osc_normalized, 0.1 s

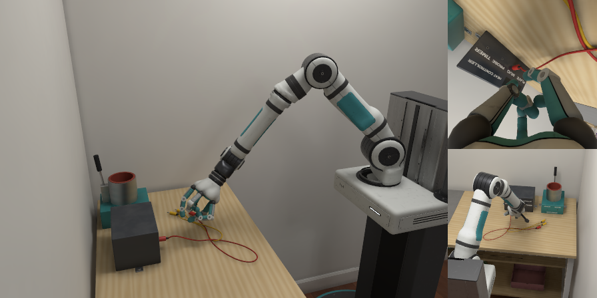R 715 -118 95, 69 17 -70, -3 98 21, 38, tips 0 28 100, 15 -5 146, 16 22 108, -16 21 108, -16 -5 147. Base. Camera 906 969 773, -26 -89 -37, -96 28 -1

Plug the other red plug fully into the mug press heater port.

[-0.018, -0.020, -0.001, 0.132, 0.004, -0.179, 0.51, 0.000, 0.000, 0.000, 0.000, 0.000, 0.000, 0.000, 0.000, 0.000, 0.000, 0.000, 0.000, 0.000, 0.000, 0.000, 0.000, 0.000, 0.000]
